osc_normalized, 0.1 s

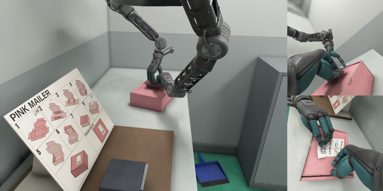R -277 -315 895, -34 -1 -94, 92 21 -34, 11, tips 15 33 124, 21 59 125, 4 58 124, -13 61 121. L -251 -220 911, -13 -72 -68, 12 67 -74, 0, tips 16 -41 124, 22 -51 125, 4 -53 125, -13 -53 120. Base. Camera 369 781 1358, -41 -82 -40, -90 44 1

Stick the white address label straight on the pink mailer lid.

[0.000, 0.000, 0.000, 0.000, 0.000, 0.000, 0.69, 0.000, 0.000, 0.000, 0.000, 0.000, 0.000, 0.000, 0.000, 0.000, 0.000, 0.000, 0.000, 0.002, -0.007, 0.027, -0.020, 0.002, 0.000, 1.00, 0.000, 0.000, 0.000, 0.000, 0.000, 0.000, 0.000, 0.000, 0.000, 0.000, 0.000, 0.000, 0.000, 0.000, 0.000]
